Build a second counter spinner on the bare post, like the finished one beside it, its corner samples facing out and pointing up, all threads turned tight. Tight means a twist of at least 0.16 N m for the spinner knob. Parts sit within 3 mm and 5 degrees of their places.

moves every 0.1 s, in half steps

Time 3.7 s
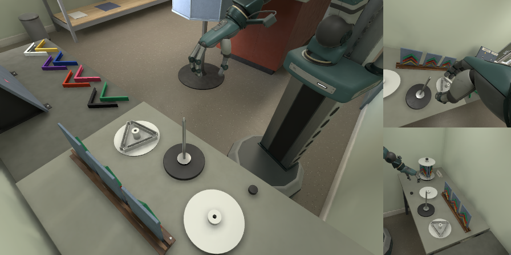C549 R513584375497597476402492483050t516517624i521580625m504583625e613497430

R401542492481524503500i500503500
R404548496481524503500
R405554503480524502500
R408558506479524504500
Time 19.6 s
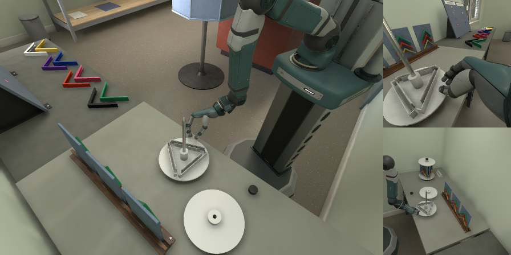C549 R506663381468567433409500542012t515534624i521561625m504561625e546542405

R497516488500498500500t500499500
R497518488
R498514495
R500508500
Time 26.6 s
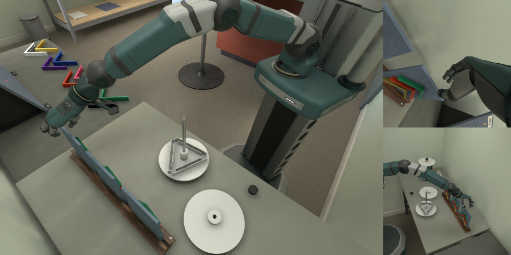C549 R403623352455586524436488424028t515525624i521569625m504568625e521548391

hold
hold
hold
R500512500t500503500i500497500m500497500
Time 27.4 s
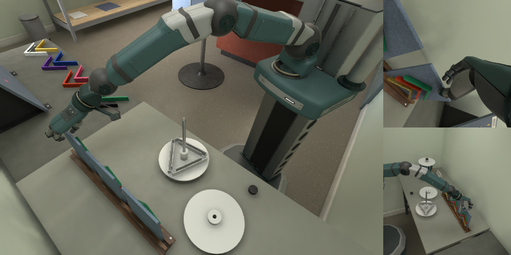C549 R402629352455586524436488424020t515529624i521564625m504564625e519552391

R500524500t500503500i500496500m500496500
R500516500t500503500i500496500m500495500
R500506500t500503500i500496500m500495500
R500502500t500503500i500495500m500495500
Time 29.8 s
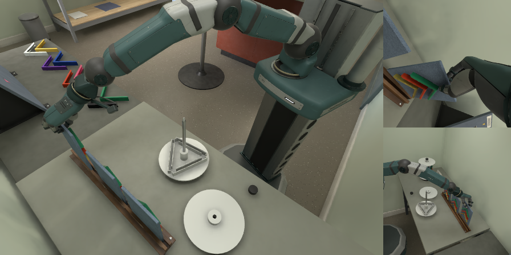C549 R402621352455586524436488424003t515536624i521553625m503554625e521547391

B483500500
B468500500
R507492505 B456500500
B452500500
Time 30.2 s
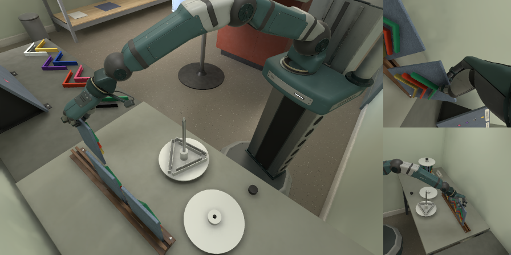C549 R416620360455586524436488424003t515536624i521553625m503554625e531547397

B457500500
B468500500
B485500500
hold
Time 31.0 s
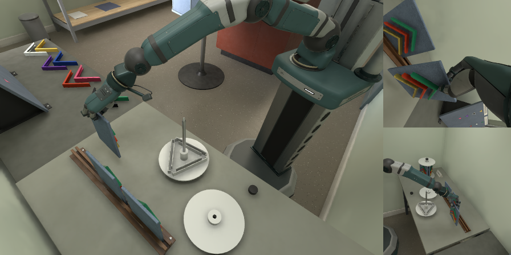C549 R425620366455586524436488424003t515536624i521553625m503554625e543547404

hold
hold
hold
R504498502
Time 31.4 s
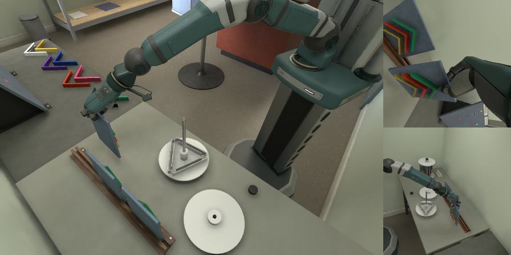C549 R425620366455586524436488424003t515536624i521553625m503554625e543547404

R510498502
R520494504
R533490505
R549490508500498500500
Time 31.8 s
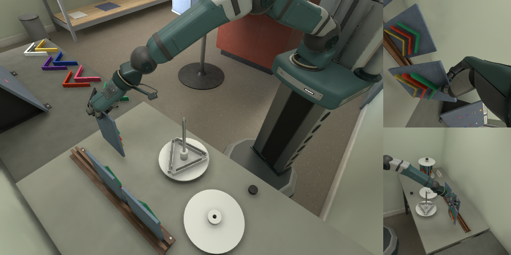C549 R431619367455586524436488424003t515536624i521553625m503554625e546542405

R563488512
R578486516501498498500
R591484517
R597482518501498498500
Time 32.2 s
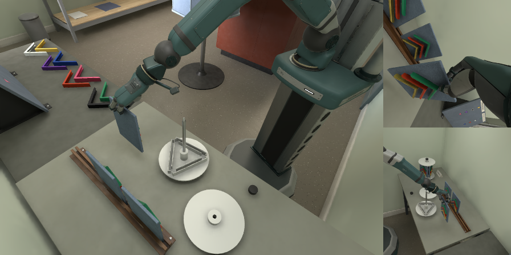C549 R449616370454586523437488423003t516536624i521553625m503554625e555526407

R601482517502496496500
R603484518502496496500
R604486516501496498500t500518494m501493497
R605488514501496498500
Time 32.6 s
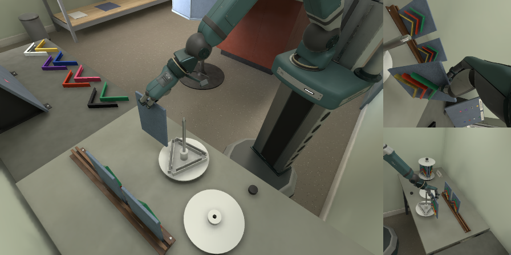C549 R471613374454586523440489421003t515536624i521553625m504554625e569512411

R606490513502494496500
R605496510501494498500
R599500508500494500500
R586506502500492500500
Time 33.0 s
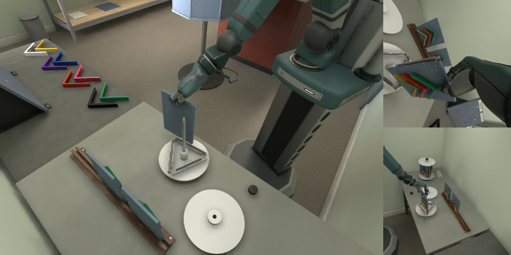C549 R494612376453586520444489418003t515536624i521553625m504554625e583503415

R573510497500492500500
R555512489500492500500
R539514486500494500500
R522514483500494500500
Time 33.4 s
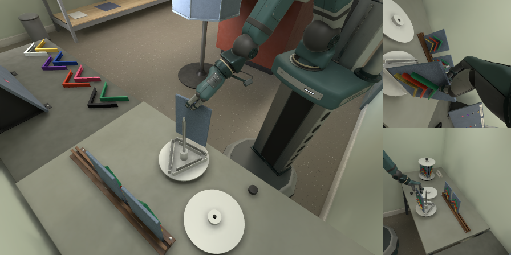C549 R505615374451585518449488415003t515536624i521553625m504554625e588500415

R510514482500496500500
R501512483
R497508486500498500500
R498504490500498500500
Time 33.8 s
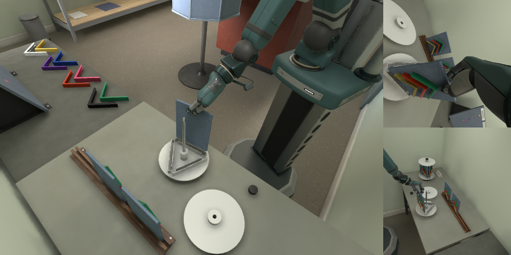C549 R505618371450585517450488414003t515536624i521553625m504554625e586502413

R498502495
R499500497
hold
hold
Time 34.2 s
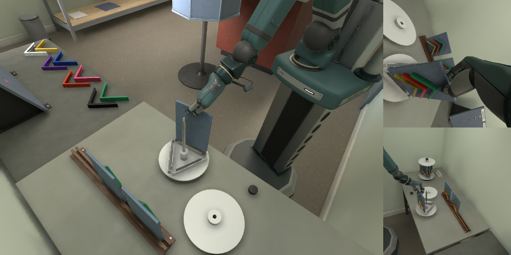C549 R504618370451585517451488414003t515536624i521553625m504554625e585502412

R500500500
R500502500
R499506502
R499508502
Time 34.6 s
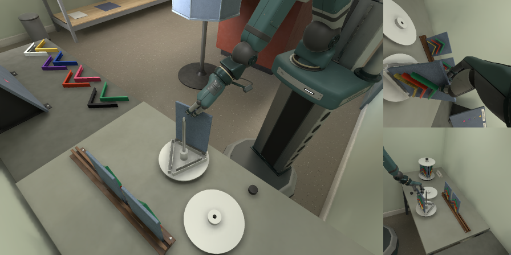C549 R504619370450585517451488414003t515536624i521553625m504554625e585502412

R499508502
R499508502
R502510501
R502510501
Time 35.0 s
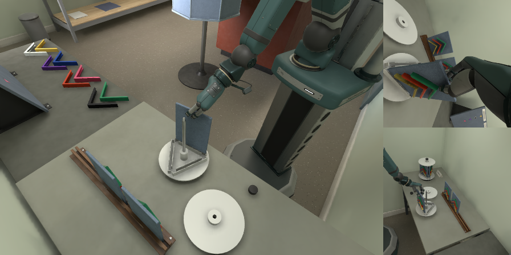C549 R504621370451585517450488414003t515536624i521553625m504554625e583503411

R500510500497502501500
R500510500497502503500t501518493m501492495
R500510500496500505500
R499508497495500507500
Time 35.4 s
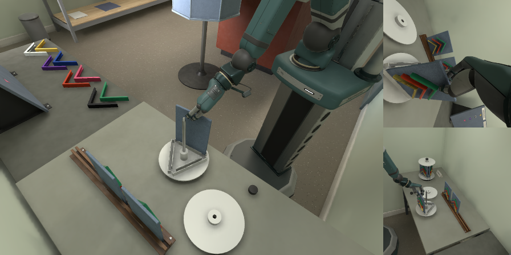C549 R504624370448584515450484415003t515536624i521553625m505554625e581505410

R499508497495500507500
R499510497496500505500
R499510497496500505500
R499510497495500507500
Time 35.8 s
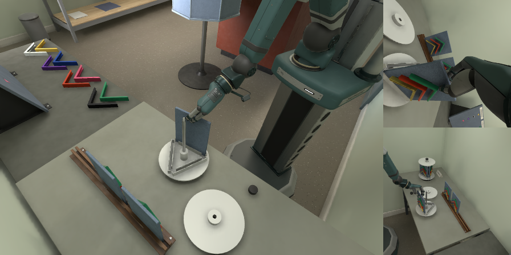C549 R504626369445583512451480415003t515536624i521553625m505555625e578507408

R501510498495500507500
hold
hold
hold
Rt501509497i499495498m500495498
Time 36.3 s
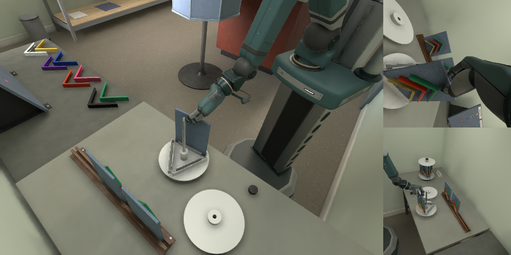C549 R504627369443582511451477416003t515536624i521554625m505555625e577508407

Rt499500500i500499500m500499500
Rt500498500i500502500m500502500
Rt500496500i500504500m500504500
Rt500495500i500508500m500507499
Rt501495500i500508500
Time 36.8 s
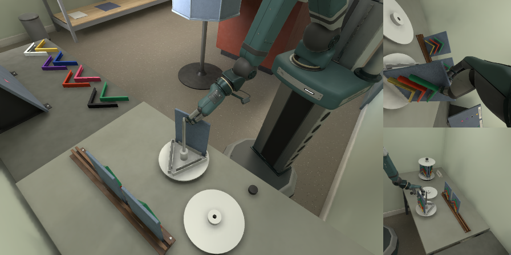C549 R504627369443582511451477416014t514531624i521559625m505560625e577508407

Rt501498500i500505500
Rm499501500
Rt500501500
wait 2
R500482500t500502500i500499500
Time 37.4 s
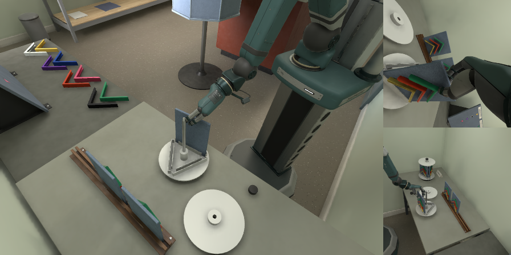C549 R504627369443582511451477416017t515530624i521563625m504563625e577508407

R500464500t501508498i500496499m500498499
R503456497t500503500i500499500m500499500
R506460492502496501500t501508498i499495499m500497499
R513476471506490502500t499500500i499500500m501500500
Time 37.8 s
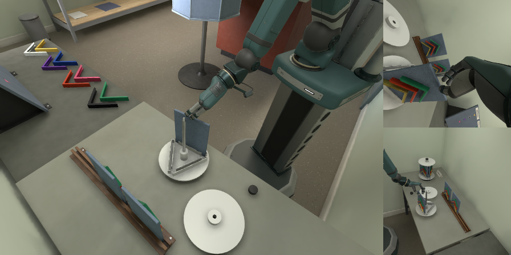C549 R504618368443581511452477415010t516535623i521560625m504561625e583503411

R520492448507482503500t500507498i500495498m500497499
R529510428513474506500t499498500i500501500m500500501
R532530420515470506500t500504499i500497500m500498500
R529558428517472507500t501508498i500495499m500497499
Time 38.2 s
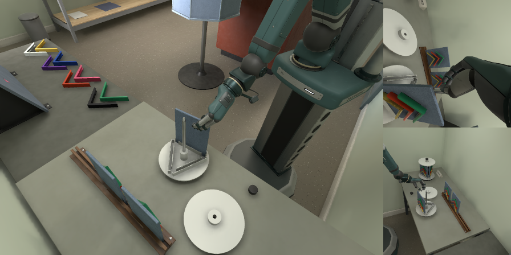C549 R510620354438578507469484406006t515538622i521558624m504560625e584505405

R523582440517476507500t501508498i500495499m500497499
R513598454514480508500t500492503i500504502m500502501
R507602464512484507500t499490503i500506502
R500604470510486507500
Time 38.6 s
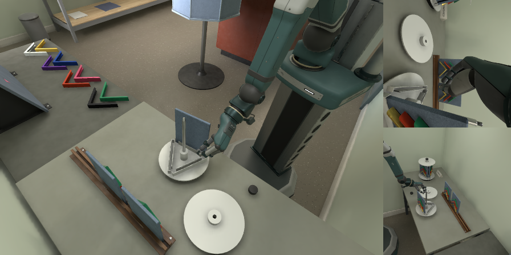C549 R512640344433574506485494401007t516537624i521558625m504560625e573518391

R494604473510488507500
R492592479508490508500
R491576485506494507500t500499500
R489554500
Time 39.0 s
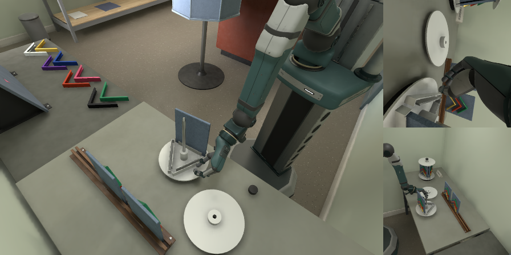C549 R510660340429570505492499400012t515534624i521561626m504561625e564536381

R488538512502502501500
R491524511
R498516506
R502510501
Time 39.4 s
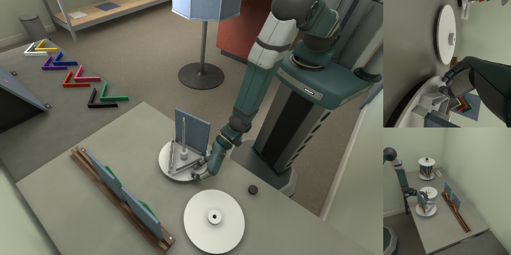C549 R508666341428569506491500400013t515533624i521561626m504561625e561541380

R502504501
R512502507
R523502517i501501500
R535502530
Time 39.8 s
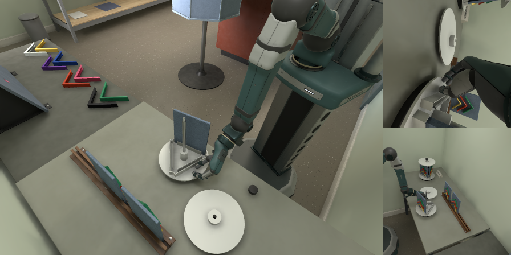C549 R511667343428569506492500400012t515533624i521560625m504561625e561541380

R542502544500502500500
R541502557500504500500
R533502566501506498500
R522502570501510498500
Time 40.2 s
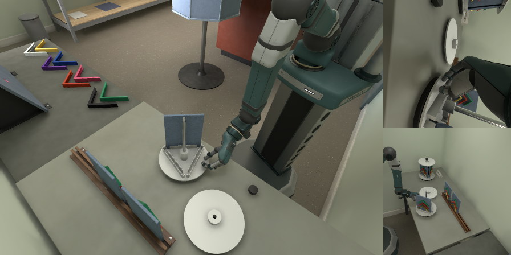C549 R519667354428569508489499401013t515533624i521561625m504561625e560539382

R510504574500512500500
R496504575502514501500
R486502574503516499500
R473502567503518499500
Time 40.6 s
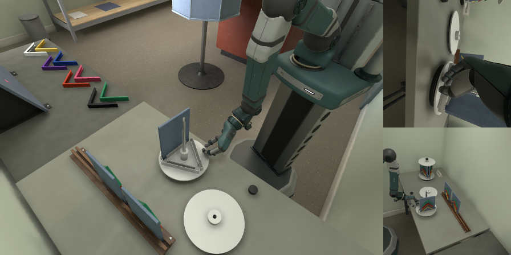C549 R519667369429569515479499402013t515533624i521560625m504561625e556540388

R466502559501516498500
R470502544500512500500
R477502529500508500500i500500501
R487502516
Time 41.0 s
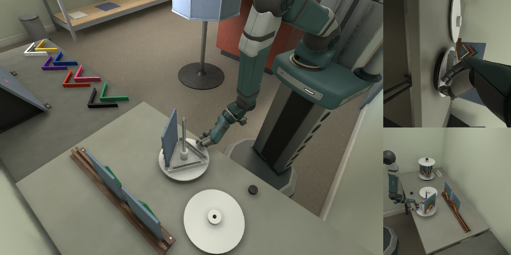C549 R514667378431569521470499405013t515533624i521561625m504561625e552540394

R494498508
R499492506
R503486508
R505482509500502500500
